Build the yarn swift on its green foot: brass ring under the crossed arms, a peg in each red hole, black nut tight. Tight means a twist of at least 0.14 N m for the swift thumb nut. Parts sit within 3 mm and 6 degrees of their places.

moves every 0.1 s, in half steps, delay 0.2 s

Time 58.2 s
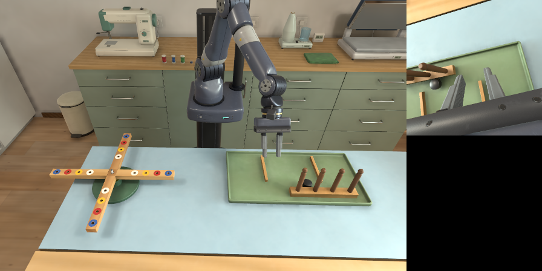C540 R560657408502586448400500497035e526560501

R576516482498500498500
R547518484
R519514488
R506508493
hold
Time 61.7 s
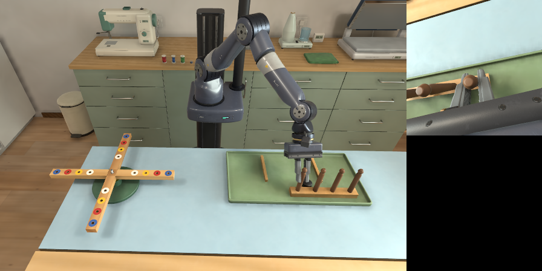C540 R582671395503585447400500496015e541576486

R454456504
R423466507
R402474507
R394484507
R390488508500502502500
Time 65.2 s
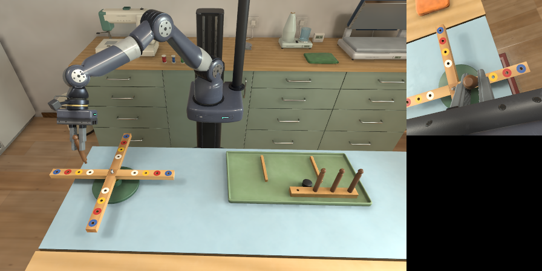C540 R396648406498585447400501505015e456578495

R456532504
R479528501
R494516501
R500504502
R502502502
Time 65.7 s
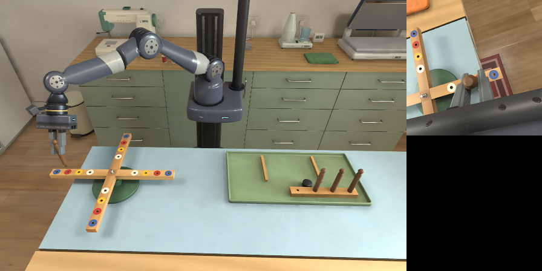C540 R379654407497584447400500505015e445592492

hold
hold
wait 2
R504496501
R506496501
R506498501
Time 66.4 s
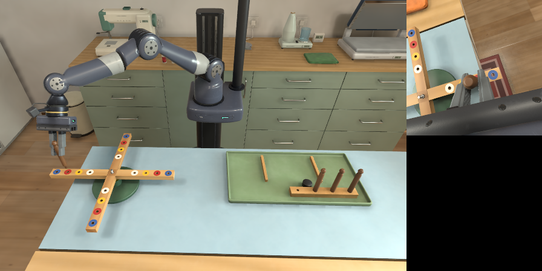C540 R379655407497584447400500505015e444592492

hold
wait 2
R500500498
R501502494
R502504490
R503504495
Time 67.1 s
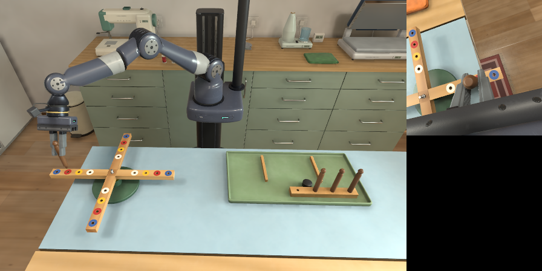C540 R379655406497584447400500505015e445593492

R502508498
R502508500
R502510502
R502508502
R502508502
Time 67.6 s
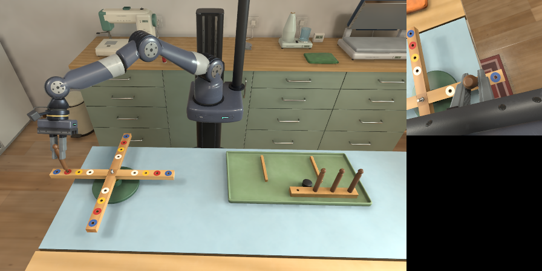C540 R380658405497584447400500505015e444594491

R502508502
R502510502
R502510502
R502510500
R502506502
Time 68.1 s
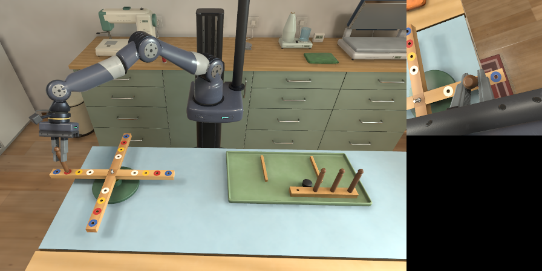C540 R380660405497584446400500505015e444594491

R501502504
hold
hold
R502498502500500500520
hold
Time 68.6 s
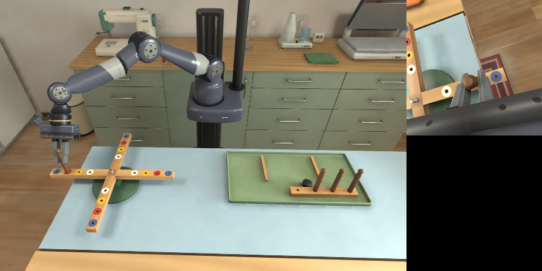C540 R379662405497584446400500505015e444595491

hold
hold
hold
R502486509
R502472519
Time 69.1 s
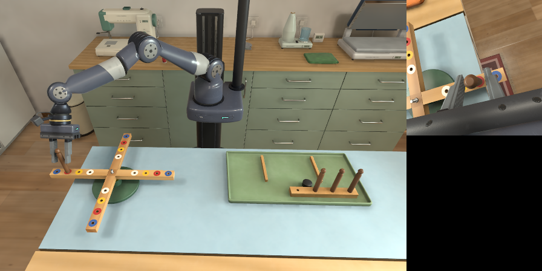C540 R379662405497584446400500505035e444595491

R506452530
R514438540
R528436539
R544446532
R564458525
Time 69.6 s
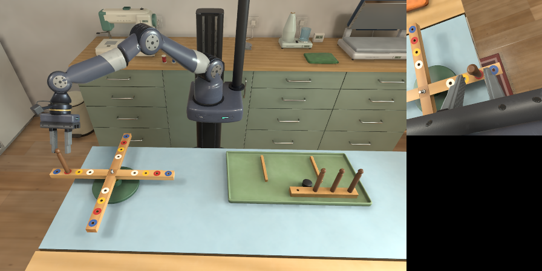C540 R381651412497584446400500506035e448583497

R582472516
R597484507
R606494501502500498500
R610500496
R608504493502498500500
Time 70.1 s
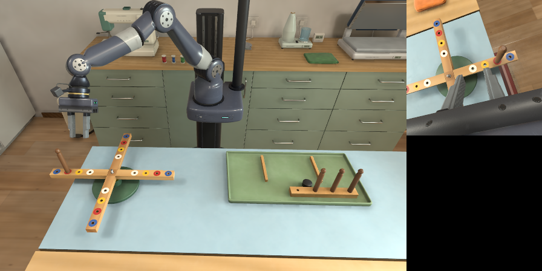C540 R402644417497584446400500506035e465567504

R610506494
R608506493
R608504493500498498500
R610504494
R610506494
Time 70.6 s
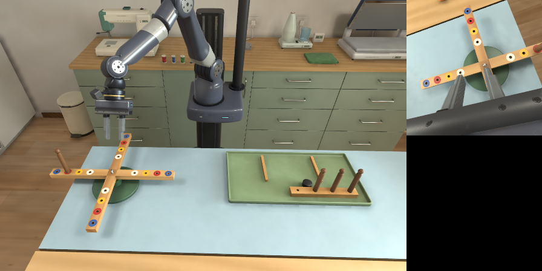C540 R429645415497585448400500505035e478559507

R608506493502498498500
R608506493
R610504494
R608504493
R612506492
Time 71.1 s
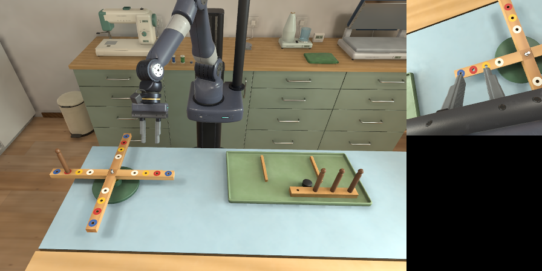C540 R459647413498586449400500504035e491555510

R610506492500498498500
R608504493502498498500
R608506493
R612506494
R610506494500498498500
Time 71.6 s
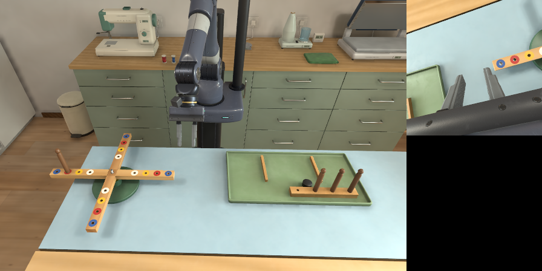C540 R489648411498586450400500504035e500553512

R608506493
R608506493
R610506494502498498500
R610506494
R610506496
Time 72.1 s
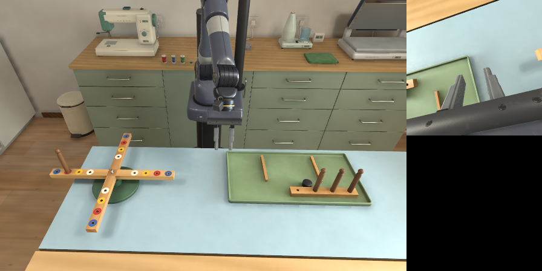C540 R519650409498587450400500503035e510554509

R608504495500498498500
R608504493
R606506493
R608506493
R606506495502498498500
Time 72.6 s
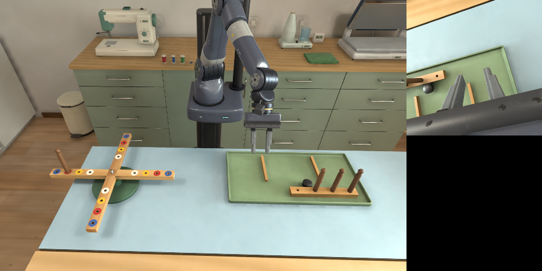C540 R550652408499587452400500502035e521558503

R606506495
R606506495
R606508493
R595514488
R577524485
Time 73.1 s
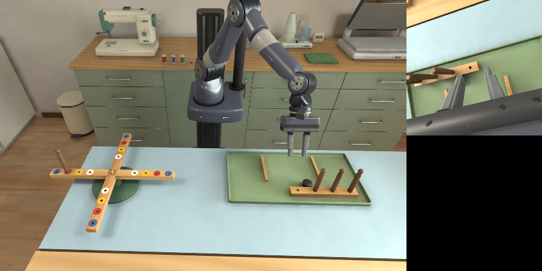C540 R580654406499588453400500501035e536566496

R550524487
R523520489
R504510493
R498504498
hold
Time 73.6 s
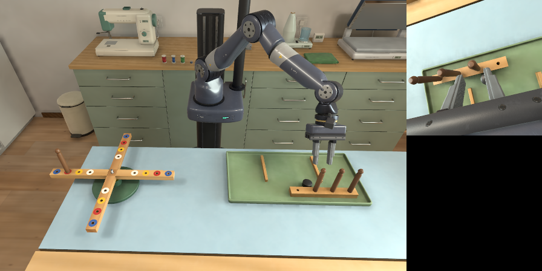C540 R598661402499588453400500501035e548577490

hold
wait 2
R495498503
R493498503
hold
hold
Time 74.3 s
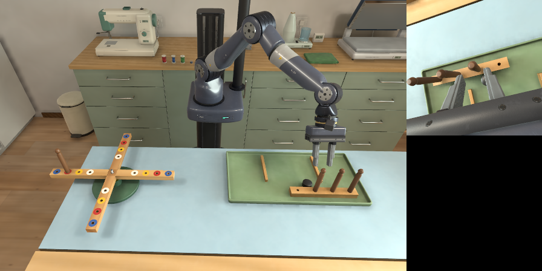C540 R598661402500588452400500501035e547577490

hold
R499508496
R498522489
R498536481
R497542479500500498500
R498538481
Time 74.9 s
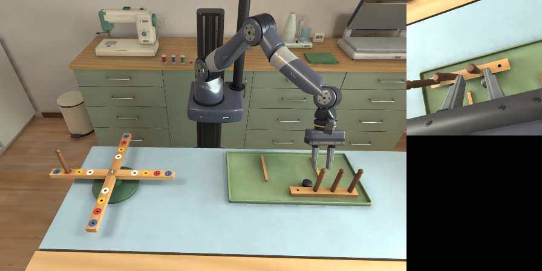C540 R597664400499588452400500501035e548579488

R497528485
R498518491
R497508495
R498502498
hold
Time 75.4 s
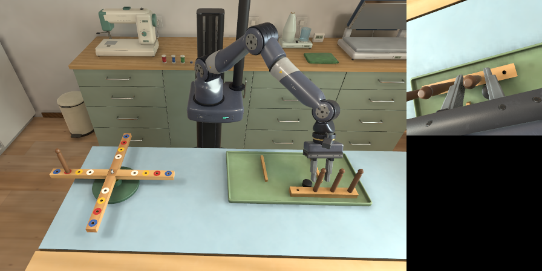C540 R597673395500588453400501501035e550585483

hold
R497498503500500500465
hold
hold
hold
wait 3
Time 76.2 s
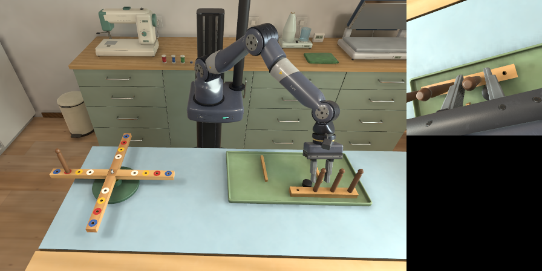C540 R597673395500588453400501501026e550585483

hold
hold
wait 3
R500484502
R498470502
R495458503
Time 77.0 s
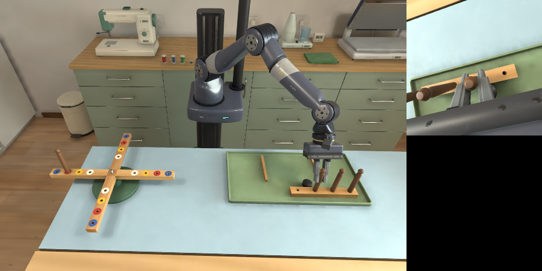C540 R597673395500588453400501501015e550585483

R485452505
R456456515
R425466524
R406476528
R397486530
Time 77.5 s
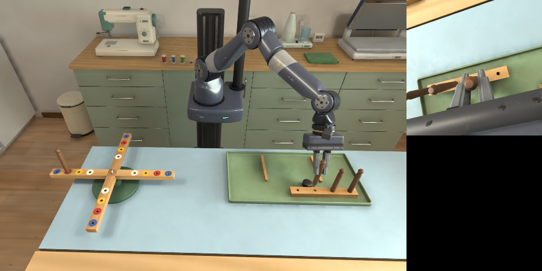C540 R593663396500588453400501501015e546579486

R395492532
R396492532
R395492532
R395492532
R395492532
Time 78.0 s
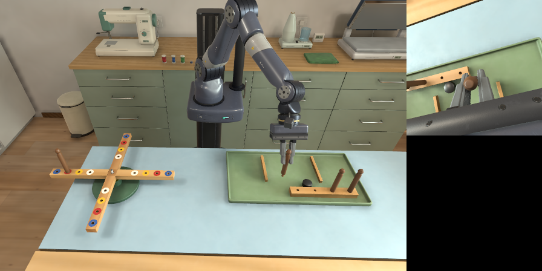C540 R566660404501588453400501501015e530564495

R395492530
R393492531500502502500
R395492532
R395492532
R393492531
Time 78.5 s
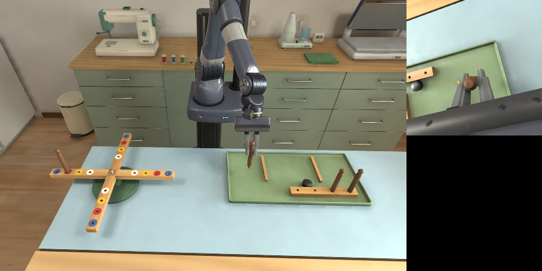C540 R537658412500588453400501501015e516556505

R395494532
R395494532
R395492532502502502500
R395492530
R395494530
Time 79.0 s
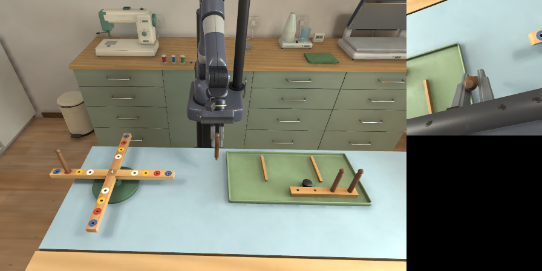C540 R506656421500588453400501502015e504551516

R395494532
R394492534
R396494532
R395494532502502502500
R393494529
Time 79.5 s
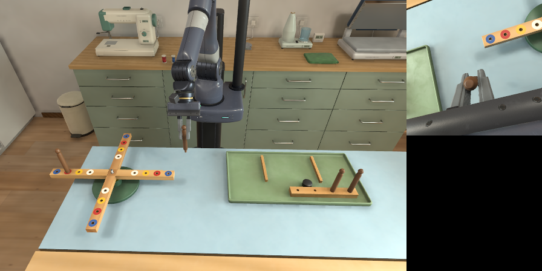C540 R480654429500588453400501502015e499550521

R397494530
R396496532
R396494532
R399494531
R397496530
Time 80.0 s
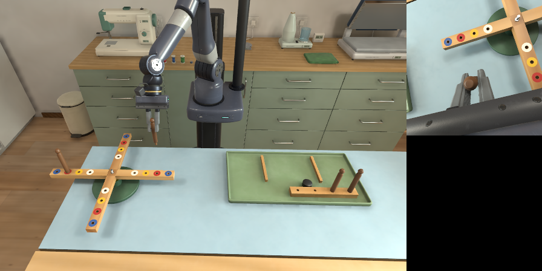C540 R452653437500588453400501502015e491551521

R401500531
R416504526
R438510519
R463512510
R485512505
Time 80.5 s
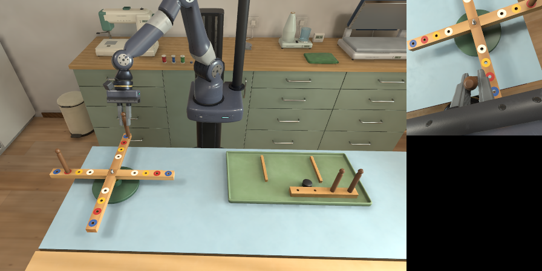C540 R423653445500588452400501502015e477555519

hold
hold
hold
hold
hold
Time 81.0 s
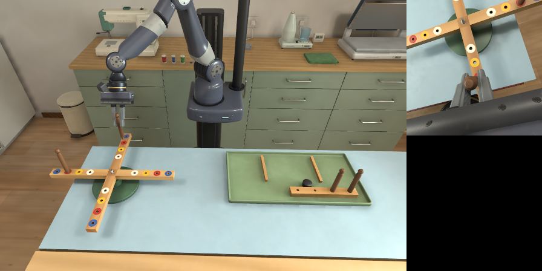C540 R420655446500588453400501503015e475556518

R504500501
R504502499
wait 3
R500500500
R498504498498502502500
R499508496495502503500
R500508498
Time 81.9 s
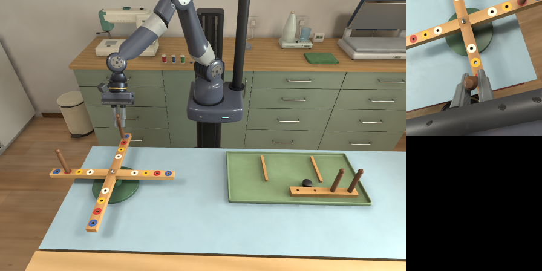C540 R420655446500588453400501503015e475556518

R500510500
R500512502
R502510502
R502510500
R500510500
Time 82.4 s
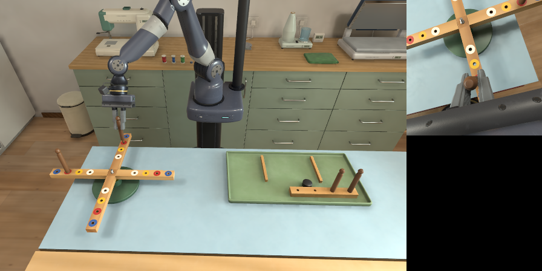C540 R420658445498587451400500503015e474557517

R500510500
R500510502
R502510500
R502506500
R504502501
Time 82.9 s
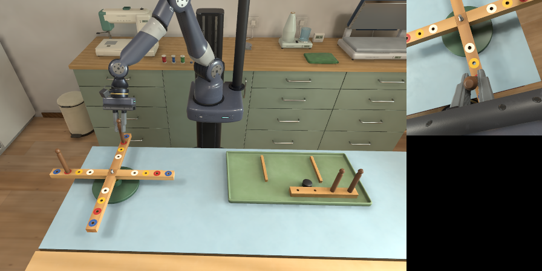C540 R420661445498587451400500503015e473558516

R504500501
hold
hold
R500498500500498500520
hold
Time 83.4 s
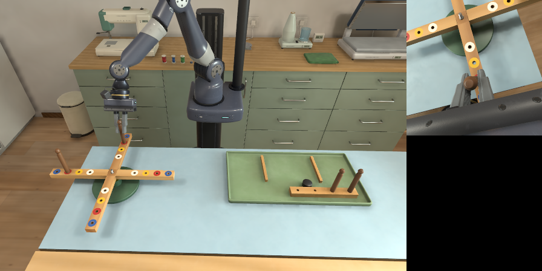C540 R421662445498587451400500503015e473558516

hold
R502500502
hold
R500486508
R502468519
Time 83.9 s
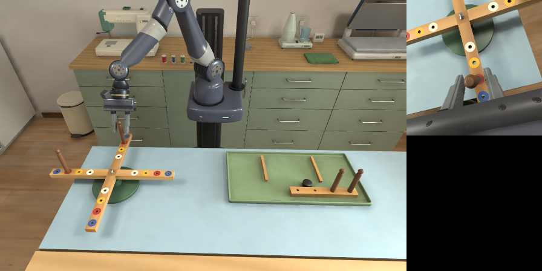C540 R421662445498587451400500503035e473558516

R506448530
R510432537
R523430536
R537438527
R551448518
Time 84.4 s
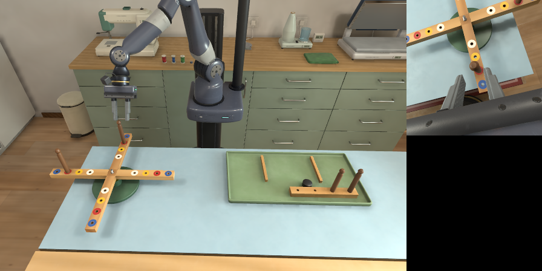C540 R422649452498587451400499503035e479554523

R562462508
R574474498
R584484490498498500500
R594494482
R602500474498498498500
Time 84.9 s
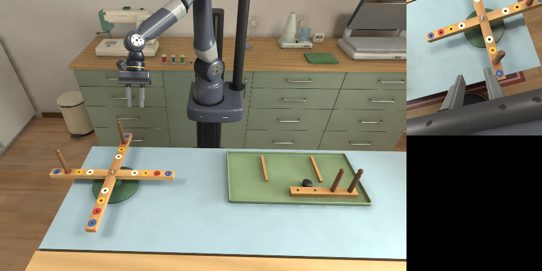C540 R441638454498587450400499502035e497548535

R603506470498498498500
R603510470498498500500
R605510468496498499500
R604510468
R605512468498498498500
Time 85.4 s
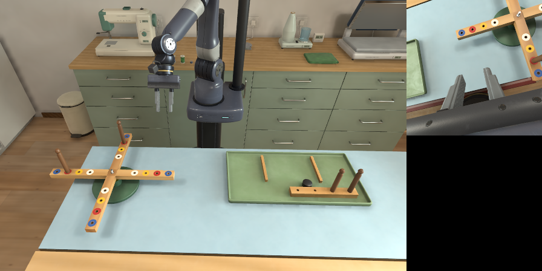C540 R467640448499586450400499501035e504548540

R605512468498496498500
R608512467
R605512468498498498500
R605510468497498497500
R605510468
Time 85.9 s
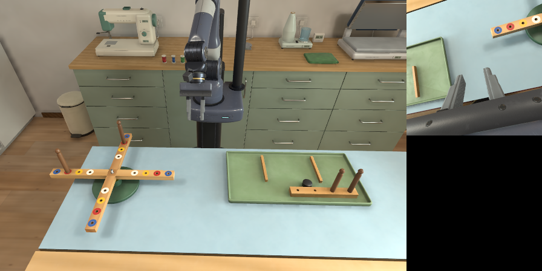C540 R496643439500586449400499500035e505548541

R605512468498496498500
R608512467
R605512468
R605512468498498500500
R603512470498496498500
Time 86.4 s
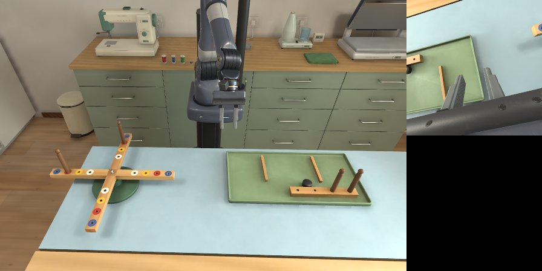C540 R528647430501585447400500498035e509549528

R603512470498496498500
R604512468
R601512469498498500500
R603512470
R603510470498498498500
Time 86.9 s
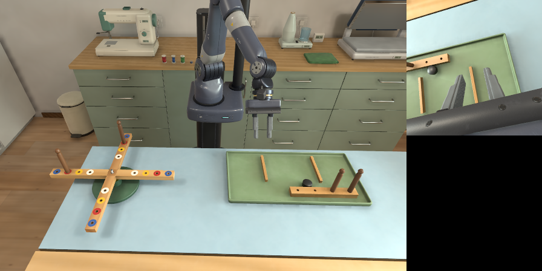C540 R553650422502584446400500496035e518552517

R603510470
R601510471498498498500
R603512472498498500500
R601510471498498500500
R599512469
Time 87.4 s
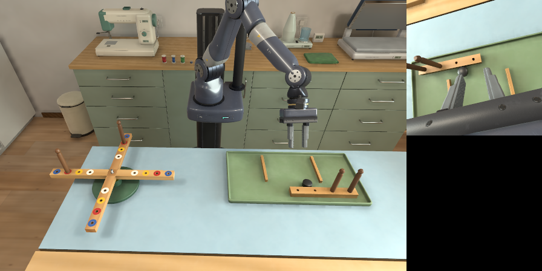C540 R582653414503584446400500495035e533560505

R597514469498498498500
R585520468
R567526468498498500500
R541526474
R516518485
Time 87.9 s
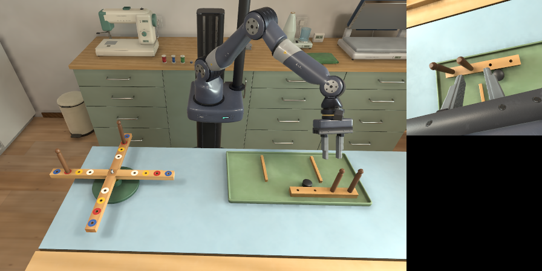C540 R608658405503584445400500494035e550575494

R504508493
hold
hold
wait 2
R496496501
R495496503
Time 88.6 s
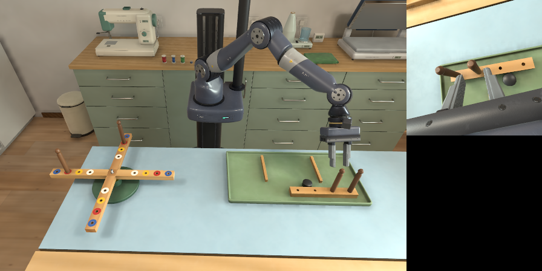C540 R612662402504583445400500494035e554582490

R495496503
hold
hold
R499510496
R499522487
R499534477
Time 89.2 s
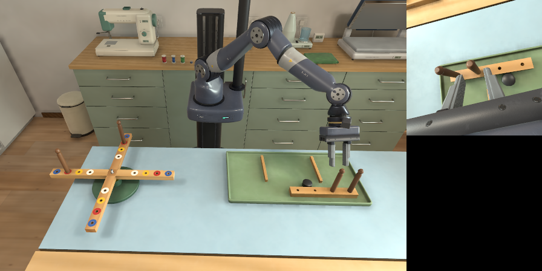C540 R612662402504583445400500494035e554582490

R500538473498502500500
R499536477
R500526484
R500514490
R499508494
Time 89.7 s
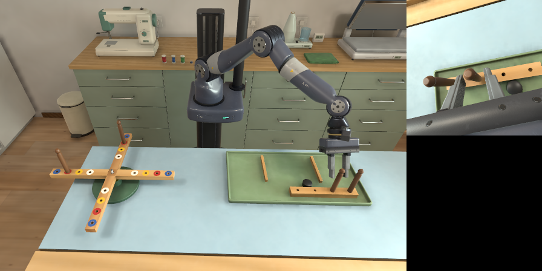C540 R612671396503583444400500495035e557589486

hold
hold
R500498502500500498465
R500498502
R498498502500500500500
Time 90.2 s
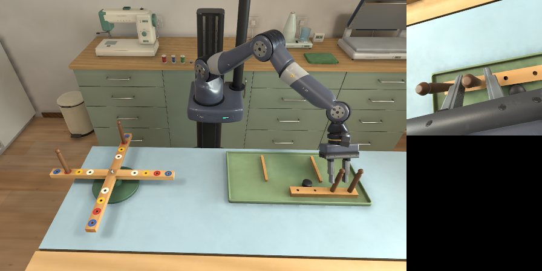C540 R612673394503583444400500494034e557591484

hold
hold
hold
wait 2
R498484502
R498470502
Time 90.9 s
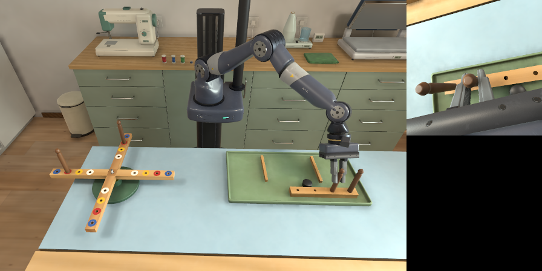C540 R612673394504583444400501494015e557591484

R494456501
R484452500
R456456496
R424468491500502500500
R403478486500504500500
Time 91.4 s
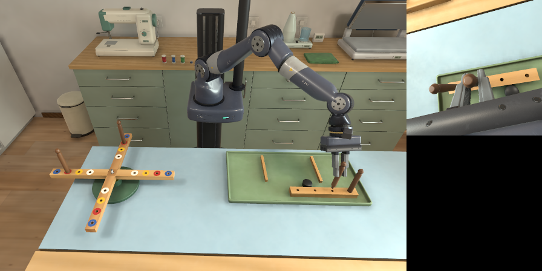C540 R610664394504583444400501494015e555587486

R392486486500506500500
R390490486500508500500
R390492488500510502500
R392492488500510502500
R390492486500510500500
